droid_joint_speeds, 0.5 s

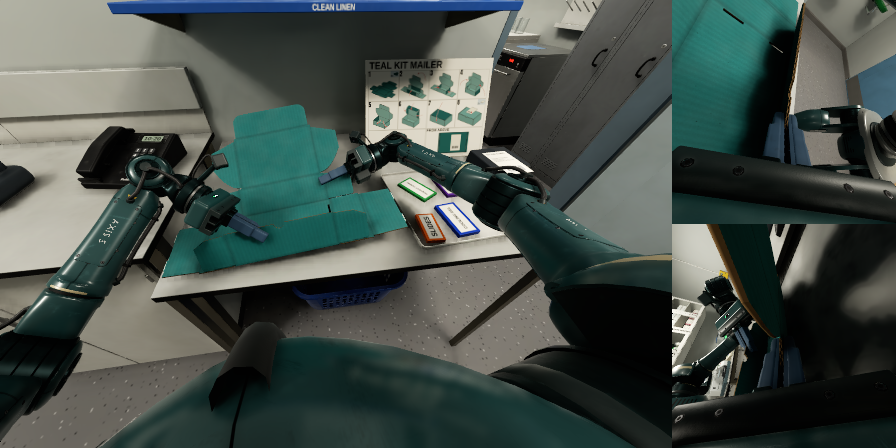R joints 68 34 -69 50 -33 80 -37, 578 -132 75, -8 96 -26, 57 -17 -80, 3. L joints 49 23 -38 85 -77 97 -36, 435 35 75, -40 -74 -54, -88 16 44, 3. Torso joints 305. Base. Head -17 46. Camera 106 -23 414, 66 -20 -72, -29 -96 0

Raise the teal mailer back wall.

[-0.04, -0.01, 0.09, 0.01, -0.11, -0.04, -0.59, 0.97, 0.21, 0.03, -0.32, -0.23, 0.18, -0.12, -0.02, 0.97, 0.001, 0.000, 0.000, 0.000, 0.00, 0.00]
